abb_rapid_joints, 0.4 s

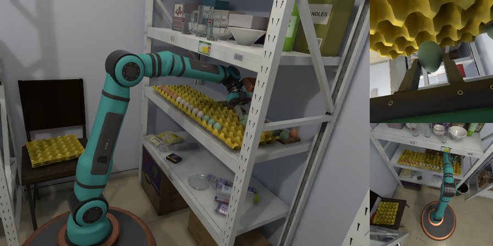R joints 69 11 89 -47 87 102, 162 -702 1009, -70 -20 -68, 27 -96 1, 40. Base. Camera -827 -140 1410, 89 -24 -39, -22 -97 10
MoveAbsJ [68.6,10.6,89.4,-46.8,86.8,101.7], vmax, fine, tool0;
g_MoveTo 39.9;
Set_base [0.0,0.0,0.0];

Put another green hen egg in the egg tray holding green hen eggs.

MoveAbsJ [66.9,1.9,100.8,-44.8,86.1,104.1], vmax, fine, tool0;
g_MoveTo 38.2;
Set_base [-0.2,0.0,0.0];
